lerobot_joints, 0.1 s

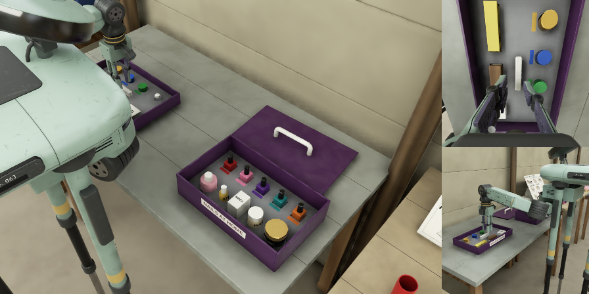R joints -113 103 76 114 74 97 83, 474 353 86, -1 1 -100, 100 7 -1, 31. Torso joints 572. Base. Camera -52 -684 914, 48 51 -71, 74 -68 1
{"j1.pos": -113.4, "j2.pos": 102.6, "j3.pos": 76.4, "j4.pos": 113.7, "j5.pos": 73.5, "j6.pos": 97.5, "j7.pos": 83.3, "grip.pos": 26, "t1.pos": 572.3, "forward.pos": 0.0, "left.pos": 0.0, "turn_left.pos": 0.0}

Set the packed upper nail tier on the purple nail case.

{"j1.pos": -112.4, "j2.pos": 102.2, "j3.pos": 77.2, "j4.pos": 110.9, "j5.pos": 74.2, "j6.pos": 97.6, "j7.pos": 85.2, "grip.pos": 26, "t1.pos": 572.3, "forward.pos": -0.1, "left.pos": 0.0, "turn_left.pos": 0.0}
